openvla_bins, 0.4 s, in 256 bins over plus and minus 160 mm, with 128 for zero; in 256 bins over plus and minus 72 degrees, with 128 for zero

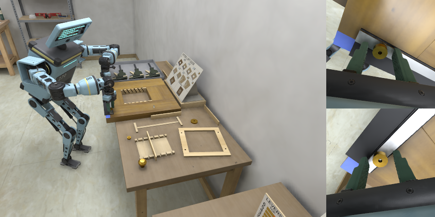R -379 -3 1526, -4 84 54, 30 -51 81, 44. L -491 -216 1846, -3 84 55, 55 47 -69, 44. Base. Camera 1712, 4 -84 -54

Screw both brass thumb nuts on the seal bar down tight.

128 128 128 131 85 100 0 128 128 128 129 86 101 0 128 128 128
